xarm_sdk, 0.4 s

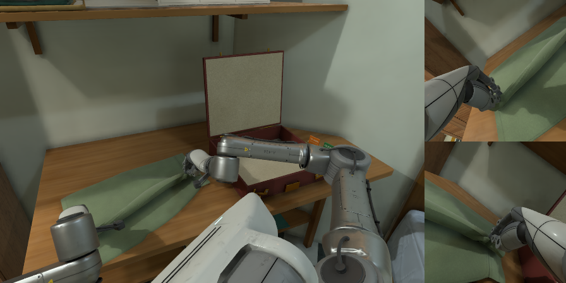R 718 -204 48, 46 6 -88, 88 12 47, 0, tips 20 57 129, 26 62 136, 6 59 134, -11 55 132. L 576 161 53, 25 3 -97, -96 -13 -26, 0, tips 19 -53 131, 28 -61 136, 6 -59 134, -11 -55 131. Base. Camera -19 76 659, 76 -38 -52, -44 -90 1
right.set_servo_cartesian([718.0, -203.6, 47.9, 152.1, 0.2, 97.7])
right.set_gripper_position(0)
right.move_thumb(20.0, 57.1, 129.3)
right.move_index(25.7, 61.7, 136.2)
right.move_middle(6.0, 59.3, 134.4)
right.move_ring(-10.9, 55.2, 131.6)
left.set_servo_cartesian([576.4, 161.5, 53.1, -165.2, 0.0, -82.4])
left.set_gripper_position(0)
left.move_thumb(19.2, -52.9, 131.4)
left.move_index(28.0, -61.2, 135.8)
left.move_middle(5.9, -59.1, 134.3)
left.move_ring(-11.0, -55.4, 131.1)
base.move(0.0, 0.0, 0.0)

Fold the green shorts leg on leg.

right.set_servo_cartesian([712.5, -204.8, 46.7, 151.7, 0.1, 97.7])
right.move_thumb(22.3, 81.1, 113.8)
right.move_index(20.7, 37.7, 124.8)
right.move_middle(5.7, 50.1, 129.5)
left.set_servo_cartesian([568.2, 160.4, 51.2, -166.2, -0.1, -82.4])
left.move_thumb(22.2, -82.4, 113.2)
left.move_index(21.0, -39.1, 125.5)
left.move_middle(6.1, -49.9, 129.9)
left.move_ring(-11.0, -55.3, 131.2)
base.move(-0.2, 0.0, 0.0)
